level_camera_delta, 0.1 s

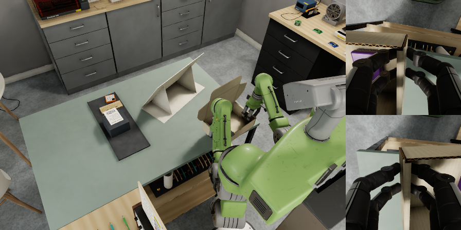R 439 1116 983, -8 99 -7, -78 -10 -61, 4, tips 19 -9 146, 18 11 146, -18 11 146, -18 -9 146. L 249 1115 832, 8 99 6, -78 10 -62, 4, tips 19 9 146, 18 -11 146, -18 -11 146, -18 9 146. Base. Camera 2075, 1 75 67, 100 -1 0

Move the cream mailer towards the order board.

R497500498500500500496t500514494i500481491m500481491r500519491 L497500499500500500496t500487494i500519491m500519491r500483492 B500500500
